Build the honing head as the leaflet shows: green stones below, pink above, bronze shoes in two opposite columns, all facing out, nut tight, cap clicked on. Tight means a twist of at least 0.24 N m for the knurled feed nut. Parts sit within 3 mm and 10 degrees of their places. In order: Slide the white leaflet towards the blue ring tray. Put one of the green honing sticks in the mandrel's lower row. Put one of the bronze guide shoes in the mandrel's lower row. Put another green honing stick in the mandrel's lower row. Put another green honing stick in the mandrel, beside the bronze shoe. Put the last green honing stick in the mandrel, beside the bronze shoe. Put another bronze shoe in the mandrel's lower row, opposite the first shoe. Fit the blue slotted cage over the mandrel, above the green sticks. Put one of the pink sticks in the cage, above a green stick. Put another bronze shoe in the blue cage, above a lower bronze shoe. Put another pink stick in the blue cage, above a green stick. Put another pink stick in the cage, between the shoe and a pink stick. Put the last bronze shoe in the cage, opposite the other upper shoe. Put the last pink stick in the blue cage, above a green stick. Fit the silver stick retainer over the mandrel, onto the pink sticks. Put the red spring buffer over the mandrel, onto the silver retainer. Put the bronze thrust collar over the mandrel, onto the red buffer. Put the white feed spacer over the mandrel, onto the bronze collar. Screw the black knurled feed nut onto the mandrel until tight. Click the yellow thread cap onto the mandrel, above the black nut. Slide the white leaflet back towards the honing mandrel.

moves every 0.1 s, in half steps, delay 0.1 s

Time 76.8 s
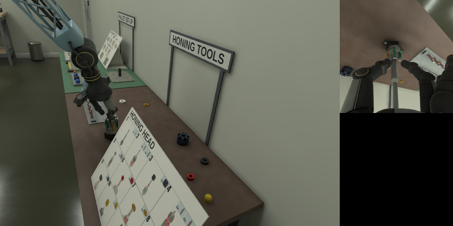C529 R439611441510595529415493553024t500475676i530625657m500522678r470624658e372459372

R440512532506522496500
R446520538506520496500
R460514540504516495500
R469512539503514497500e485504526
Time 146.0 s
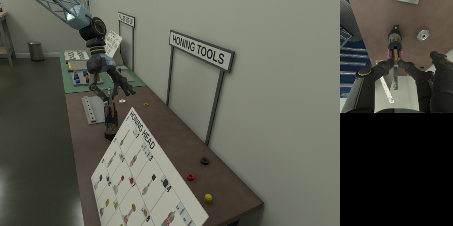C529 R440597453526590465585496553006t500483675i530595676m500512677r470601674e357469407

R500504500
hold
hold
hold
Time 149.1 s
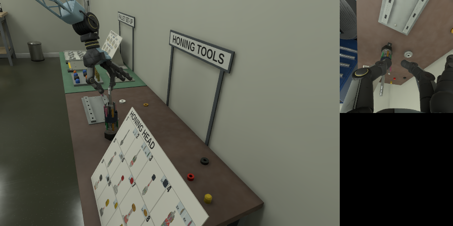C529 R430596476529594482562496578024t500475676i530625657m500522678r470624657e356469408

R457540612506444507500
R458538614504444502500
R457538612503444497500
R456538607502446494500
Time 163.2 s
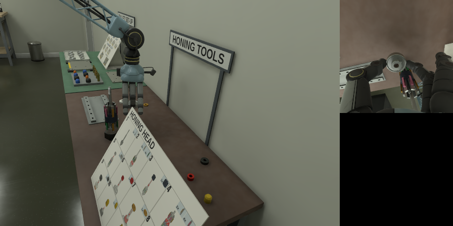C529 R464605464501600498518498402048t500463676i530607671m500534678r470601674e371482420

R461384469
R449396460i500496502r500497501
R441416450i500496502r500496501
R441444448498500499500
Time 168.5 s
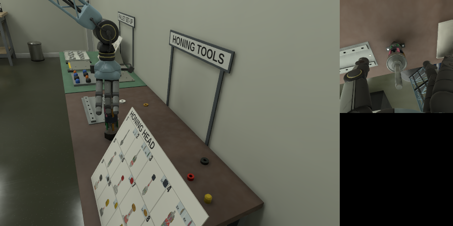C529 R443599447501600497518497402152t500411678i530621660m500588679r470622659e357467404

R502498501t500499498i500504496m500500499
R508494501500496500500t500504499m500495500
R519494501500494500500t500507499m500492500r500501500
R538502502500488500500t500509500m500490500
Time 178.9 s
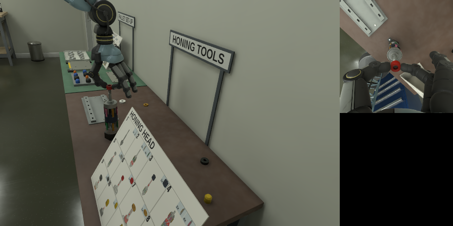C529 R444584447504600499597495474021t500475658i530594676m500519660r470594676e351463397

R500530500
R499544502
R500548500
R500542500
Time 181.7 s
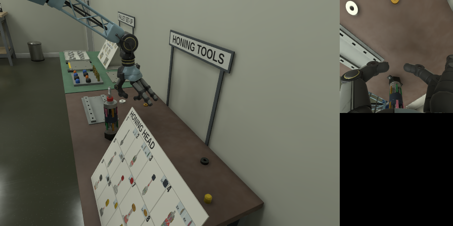C529 R459615491505600503592497461034t500470658i530625657m500528660r470624657e367492432

R538552602508510497500
R535548599508508497500
R531544593505508498500
R530544586505508498500
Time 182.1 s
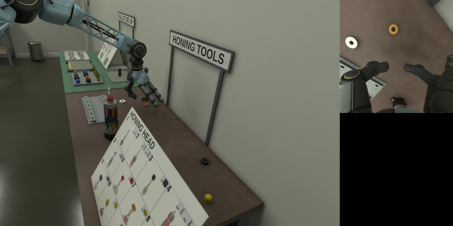C529 R467626513506600506589497454034t500470658i530625657m500528660r470624657e375511444

R527542578506506496500
R526540564506506496500
R519536553505506498500
R513532538
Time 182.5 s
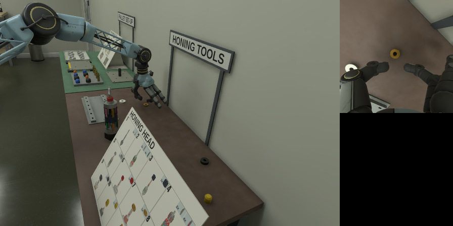C529 R472635529508599507586497450034t500470658i530625657m500528660r470624657e383530451

R509524521504502500500
R505512509
hold
hold
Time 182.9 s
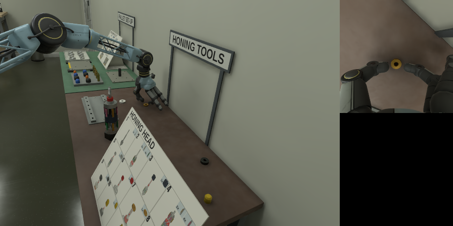C529 R474639533508599509586498449034t500470658i530625657m500528660r470624657e387538452

hold
hold
R499506497
R500514496t500501500m500499500
R499516497t500505500m500496500
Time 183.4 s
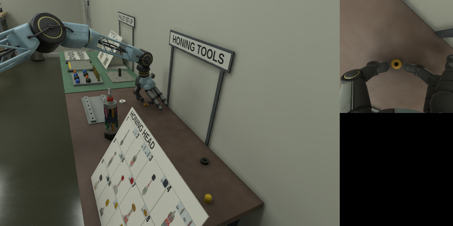C529 R474640533508599509586498449034t500470658i530625657m500528660r470624657e386537452

R501514498
R500508500m500496500
R500506500t500503500m500496500
Rm500496500
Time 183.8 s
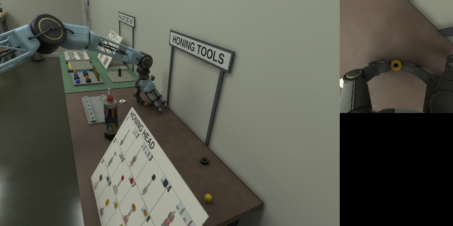C529 R474643532508599509586498449026t500475658i530625657m500524660r470624657e387538453

Rt500498500m500499500
Rt500499499i500499501m500498499r500499501
Rt500501499i500493506m500496498r500493506
hold
Rt500503499i500492506m500496499r500492506
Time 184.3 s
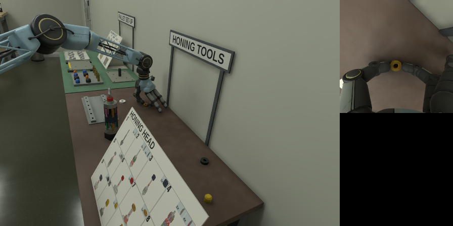C529 R474643532508599509586498449024t500474657i530623658m500522659r470623658e387538453

Ri500492506r500492506
Ri500492506r500492506
Ri500492505r500492505
Rt500503499i500492505m500496499r500492505
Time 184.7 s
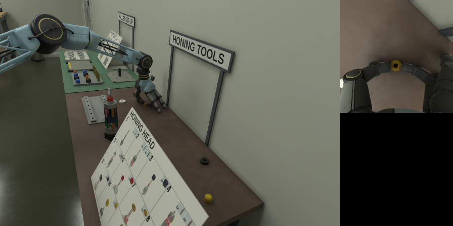C529 R474643532508599509586498449022t500475657i530613666m500521659r470615665e386538453

R500502500500500500500r500492505
Rt500504499i500495503r500492505
Ri500493504m500495498r500492505
Ri500493504r500492505
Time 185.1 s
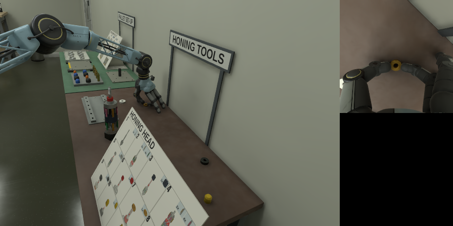C529 R474643532509599508586497449022t500475657i530606671m500521660r470612667e386538453

R498492499i500493503m500494498r500492505
R497480497
R495464487i500496502r500492505
R493452475i500498501r500492504
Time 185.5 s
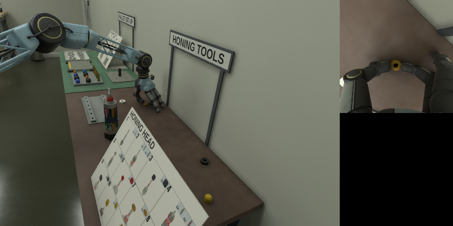C529 R474642532509599508586497449022t500476658i530598675m500521660r470607670e385537453

R487444462r500492504
R484440450500498500500e464426481
R479436440
R474430431
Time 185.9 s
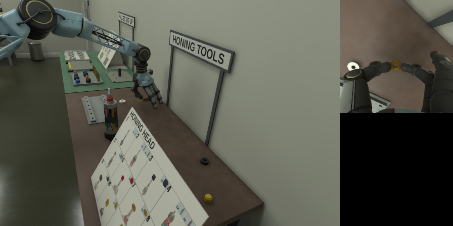C529 R471630524509599510586498449022t500476658i530595676m500521660r470597675e380523449

R473426424
R470422419497500501500
R470418414
R470416410
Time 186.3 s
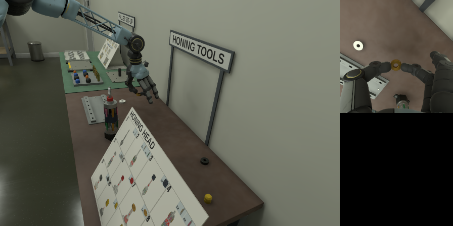C529 R465614508509599510586498449022t500476658i530595676m500521660r470596676e371502440

R467414407
R466414404
R465414401
R464420399e454428423
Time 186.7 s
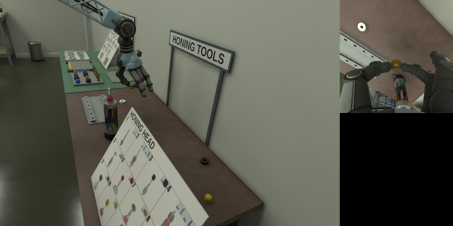C529 R458596488509599510586498449022t500476658i530595676m500521660r470596676e361482424

R462430396496498500500
R462442398
R464456399
R466470404
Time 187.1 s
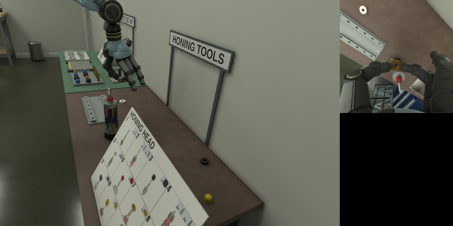C529 R449581466509599510587497450022t500476658i530595676m500521660r470596676e351467405

R468484414
R473494424
R483506448499500502500
R491514470
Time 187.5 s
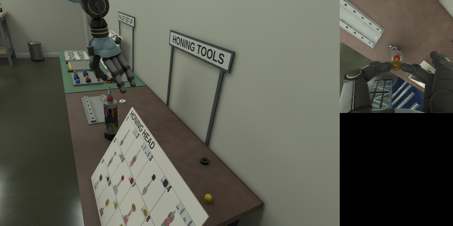C529 R442577447509599510587497450022t500476658i530595676m500521660r470596676e346458387

R496510490
R499502497
hold
hold
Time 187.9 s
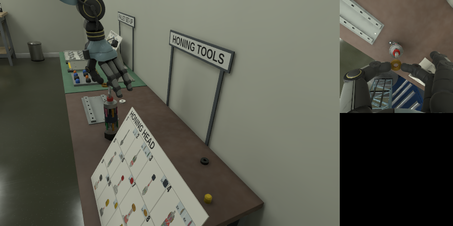C529 R440579443508599510587498450022t500476658i530595676m500521660r470596676e346457385

R500500500
hold
hold
R506502507
R511502515
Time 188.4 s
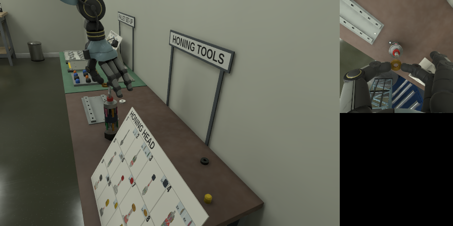C529 R441579443508599509587498450022t500476658i530595676m500521660r470596676e346457385

R513504521
R510504517
R506506511
R501506503
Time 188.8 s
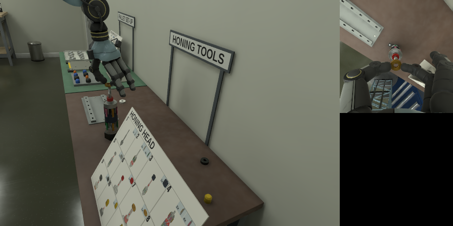C529 R443580447508599509587498450022t500476658i530595676m500521660r470596676e348459390

R499506497
R499508497
R500510500
R500512500
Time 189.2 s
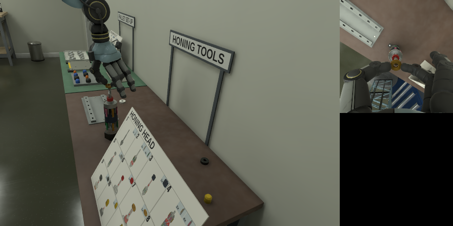C529 R443581447508599509587498450022t500476658i530595676m500521660r470596676e348459390

hold
hold
hold
hold
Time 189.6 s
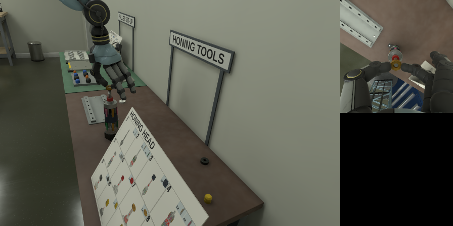C529 R443583447508599509587498450022t500476658i530595676m500521660r470596676e348460391

hold
R500510500
R500520500
R500532500
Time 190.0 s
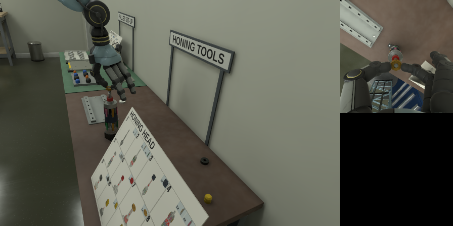C529 R443584447508599509587498450022t500476658i530595676m500521660r470596676e349460392

R498536499
R498532499
R500524500t500502499m500495497r500499500
R500514500t500501500m500498499
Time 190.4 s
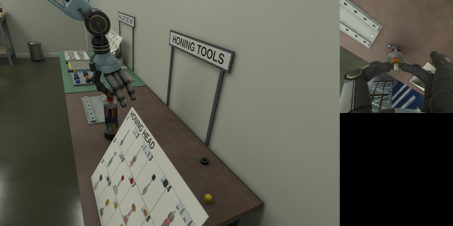C529 R443591447508599509587498450022t500476658i530595676m500521660r470596676e350462395

R500506500t500499500m500501500r500501500
R498502499r500501500
Rt500498500m500502500
Rt500498500m500502500
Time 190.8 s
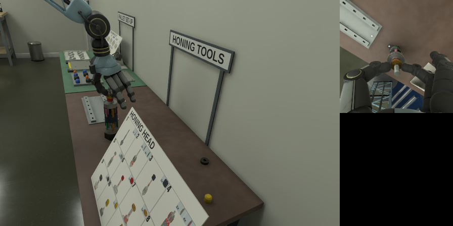C529 R443593447508599509587498450022t500476658i530595676m500521660r470596676e351462396

Rt500496500m500504500
Rt500493500i500512494m500507500r500512494
Rt500495500i500520489r500517490
Ri500520488r500518489
Ri500516489r500515489
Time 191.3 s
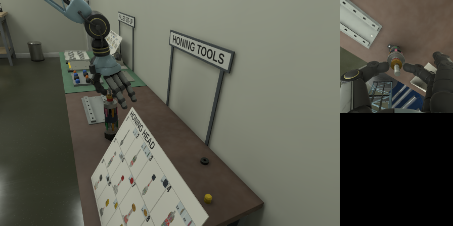C529 R443593447508599509587498450034t500470658i530605671m500528660r470605671e351462396

R501498503i500511491r500513490
R503496508i500508493
R506494517t500499500m500501500
R510504539497502501500t500498500m500502500r500502498
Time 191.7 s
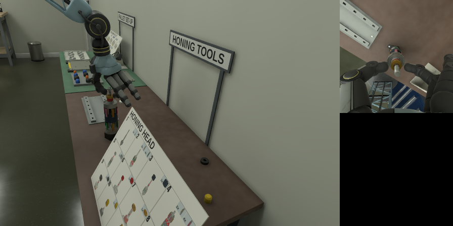C529 R443593448508599509587498450037t500469658i530621660m500529660r470621660e351462396

R515516558497504503500
R517530574r500501499e514542573
R516536578497502501500
R513542585497504501500t500499500
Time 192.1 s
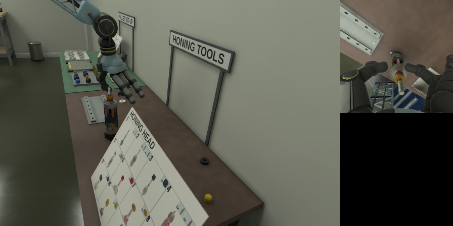C529 R446595459507599507586498449040t500467658i530624657m500531660r470624657e353468407

R510548593497506503500
R504554601499506502500
R495558608499508502500
R488560609499510502500
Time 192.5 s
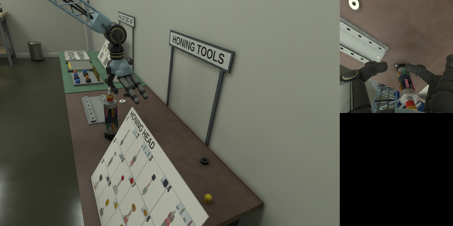C529 R448606479505600504584498446041t500467657i530624657m500531660r470624657e357482425

R483560610499510502500
R480556608499508502500
R479554604499508502500
R478552597499508502500
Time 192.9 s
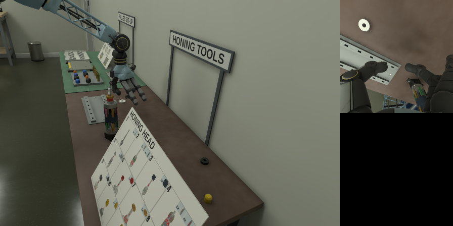C529 R446617500503600502580498440041t500467657i530624657m500531660r470624657e359499441

R480548591502508501500
R481544583502508501500
R482542575501508503500
R486542566501506503500
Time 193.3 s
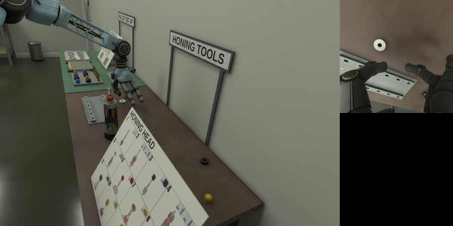C529 R441629523502600499576498435041t500467657i530624657m500531660r470624657e361515452

R489538554502504501500
R491532537
R495524522502502501500
R501512509
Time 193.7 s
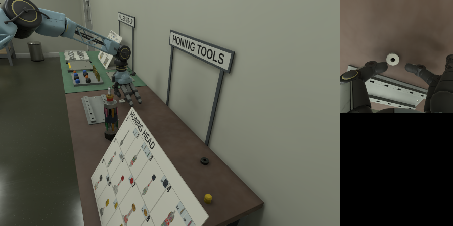C529 R438637534501600499574499432041t500467657i530624657m500531660r470624657e363527457

hold
hold
hold
hold
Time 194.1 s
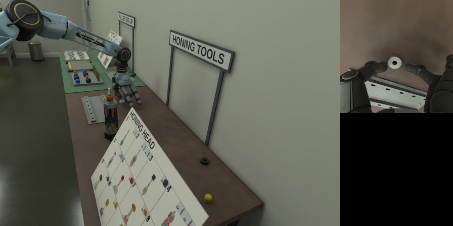C529 R438639536500600500573499432041t500467657i530624657m500531660r470624657e364529458

R497508501
R495516502t500503501m500498500
R495520502t500506501m500495500
R497516501t500506500e493514508
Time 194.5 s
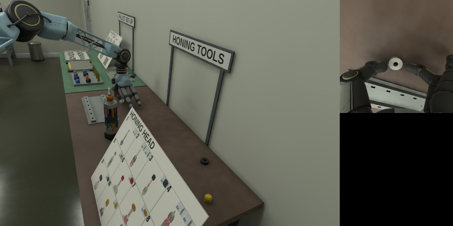C529 R437641536500600500573499432039t500468658i530624657m500530660r470624657e364530458

R500510500m500495500e491510505
R500508500t500498500m500499500e497506503
R500506500498500499500t500499499i500499502m500496498r500498502e500504500
Rt500501499i500494505m500495498r500493506
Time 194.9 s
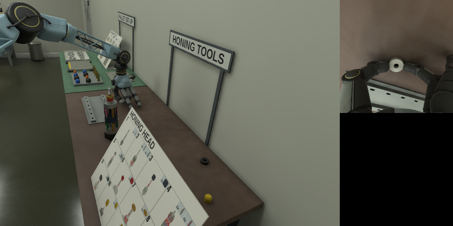C529 R437643536501600500573499432033t500470658i530624657m500527660r470624657e363531459

Ri500493506r500493506
Rt500503499i500492506r500492506
Ri500492506r500492506
Ri500492506r500492506
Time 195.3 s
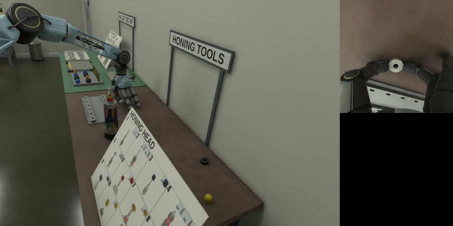C529 R437643537501600499573499432032t500470657i530616663m500526659r470616664e363532459

Ri500492505r500492505
Ri500492505r500492505
Ri500492505m500495499r500492505
Ri500492505r500492505
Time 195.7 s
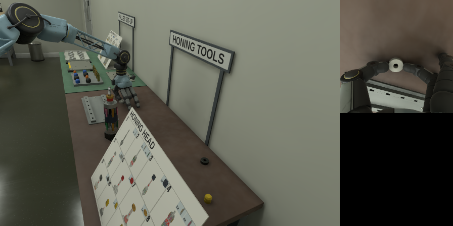C529 R437643536502600498573498432032t500470657i530611667m500526660r470611667e363532459

hold
Rt500503500i500492505r500492505
hold
R497504501i500492505r500492504
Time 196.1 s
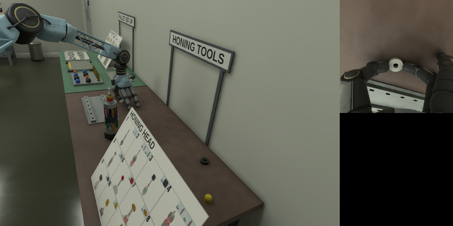C529 R437643536502600498573497432031t500471657i530608669m500525660r470609669e362532459

R498496499
R497484497
R499468487t500504499i500496502m500496499r500496503
R502454475
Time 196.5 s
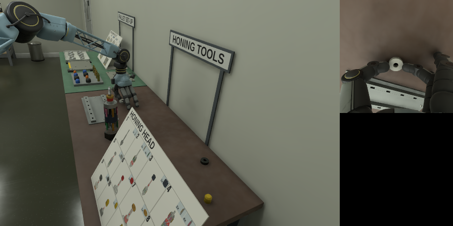C529 R437641536502600498573498432029t500471658i530602673m500524660r470602673e362531459

R505444461i500499500
R505440450m500495498
R505434439
R507430429
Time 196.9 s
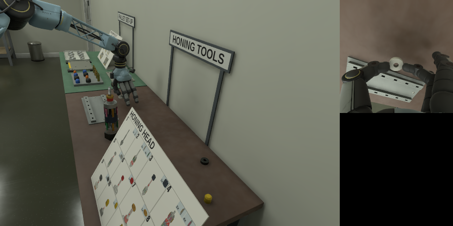C529 R438630528501600499573499432029t500472658i530600674m500525660r470600674e360519454

R510426422
R511422414
R509418409497502501500e480426449
R508414406e477428445
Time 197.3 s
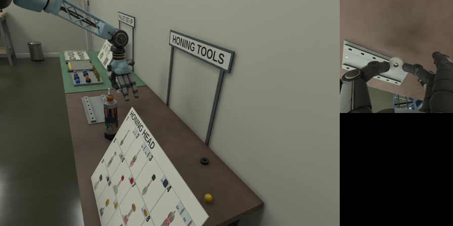C529 R440614512501600500573499432029t500472658i530600674m500524660r470600674e357501443

R509414404
R510412401
R507416397
R504420394498502499500
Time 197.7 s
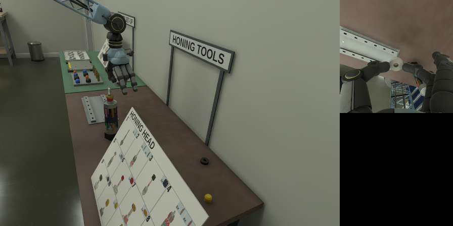C529 R442594488501600500573499431029t500472658i530600674m500524660r470600674e352485429

R501430392
R497440391
R496456393497502501500
R494470398
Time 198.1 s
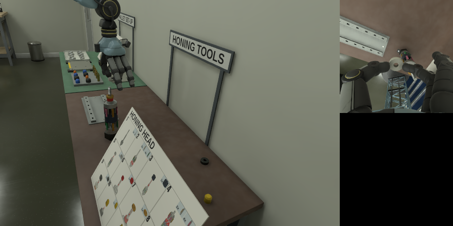C529 R441580465501600501572499431029t500472658i530600674m500524660r470600674e348470411

R494484409
R493496422
R495508444497502501500
R498514469
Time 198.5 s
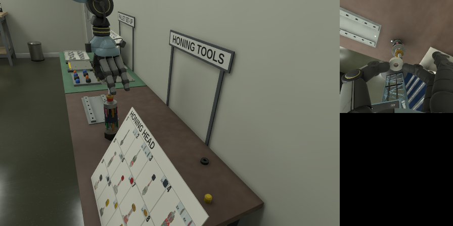C529 R439577446501600500571499430029t500472658i530600674m500524660r470600674e346462397

R500510489
hold
hold
R500500500
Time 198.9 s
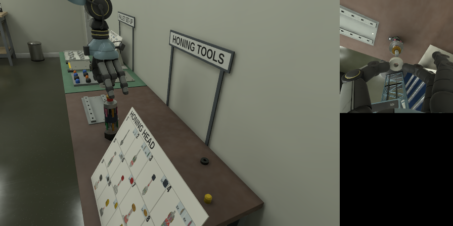C529 R439579444501600499571499430029t500472658i530600674m500524660r470600674e346461395

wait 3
R508500507
R515500515e503512525
R520500519
R517500516
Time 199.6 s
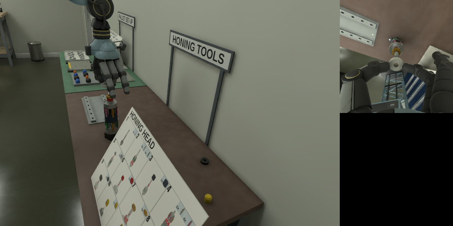C529 R440579444501600499571499430029t500472658i530600674m500524660r470600674e347462398

R510502506
R504506502
R498508499
R498508499
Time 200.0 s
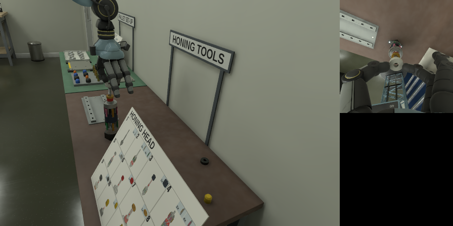C529 R443580447500600499571499430029t500472658i530600674m500524660r470600674e348464401

R498510499
R500510500
R502506501
R500502500
